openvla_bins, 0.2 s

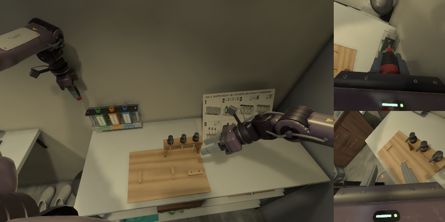R 144 131 562, -74 42 52, 40 -35 85, 56. L -430 -84 715, -1 62 78, -40 -72 57, 29. Base. Head 16 47. Camera 810, 0 -68 -73

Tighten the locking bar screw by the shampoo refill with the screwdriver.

128 128 128 128 128 128 129 129 128 127 130 72 59 0 128 128 128 128 128
